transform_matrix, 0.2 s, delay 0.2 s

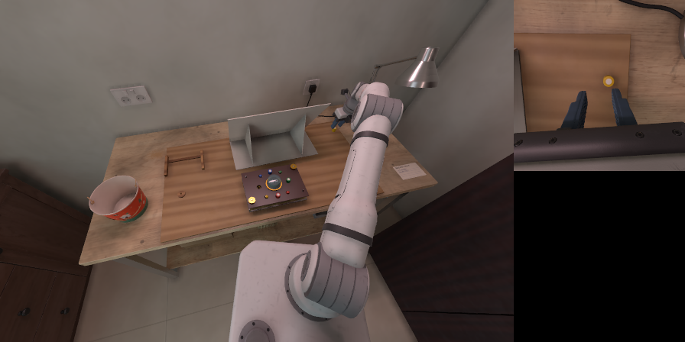R 801 -198 890, 23 10 -97, 40 -91 0, 33. Base. Head 5 54. Camera -2 156 1543, 58 5 -81, 8 -100 0
matrix: 0.887 0.404 0.226 0.801 0.390 -0.915 0.104 -0.198 0.248 -0.004 -0.969 0.890; gripper: 0.033
base: 0.000 0.000 0.000
head: 0.083 0.943

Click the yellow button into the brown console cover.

matrix: 0.884 0.402 0.238 0.823 0.389 -0.915 0.103 -0.207 0.259 0.001 -0.966 0.892
head: 0.082 0.943
